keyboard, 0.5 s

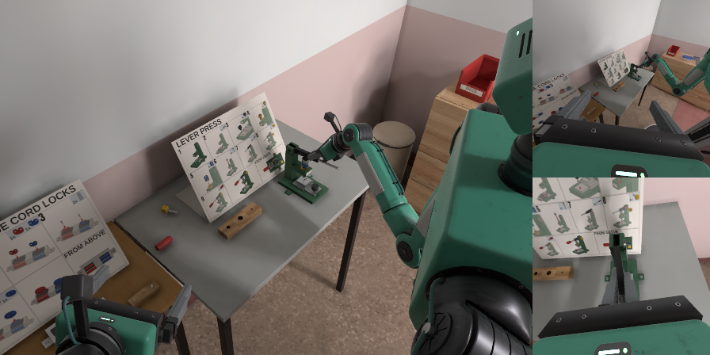R 166 922 1112, -56 73 40, 58 0 81, 11. L -168 512 333, 14 39 91, 98 10 -19, 110. Base. Camera 1081, 0 68 74, 100 -1 0

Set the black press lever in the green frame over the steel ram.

R> a6 s1 e4 x11
